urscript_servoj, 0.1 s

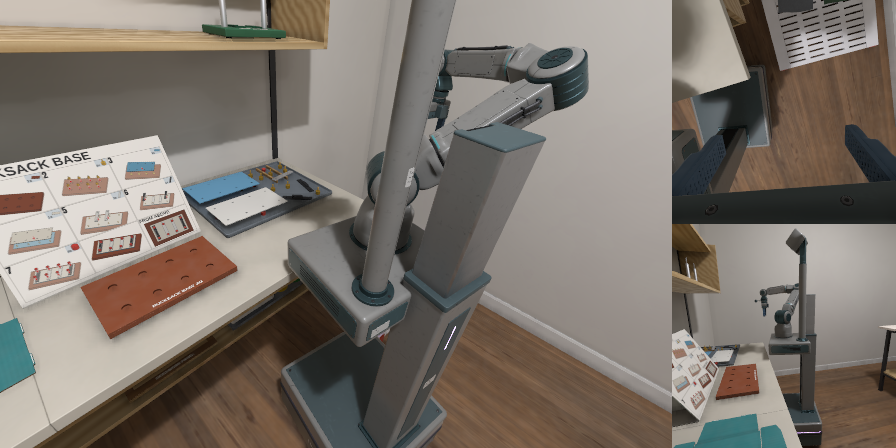R joints -51 -53 -77 117 -51 83 -10, 242 -343 277, 0 0 -100, 0 -100 0, 110. Torso joints 553. Base. Camera -375 513 593, 64 -53 -56, -59 -80 8
servoj([-0.8927, -0.9194, -1.3502, 2.0473, -0.8978, 1.4468, -0.1702])
rq_move(0)
set_torso([0.553])
set_base([0.000, 0.000, 0.0000])

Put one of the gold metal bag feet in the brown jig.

servoj([-0.8868, -0.9141, -1.3403, 2.0455, -0.8925, 1.4439, -0.1634])
set_base([0.000, 0.000, -0.0002])
